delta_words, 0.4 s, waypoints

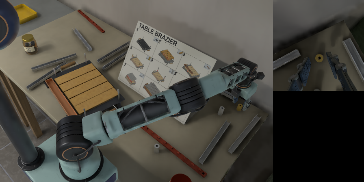R 494 912 794, 27 94 20, 59 0 -81, 45. Base. Camera 963, 0 72 69, 100 -1 0

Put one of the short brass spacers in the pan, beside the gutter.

R right 7 down 18 away 3 tipaway 0 B500500500
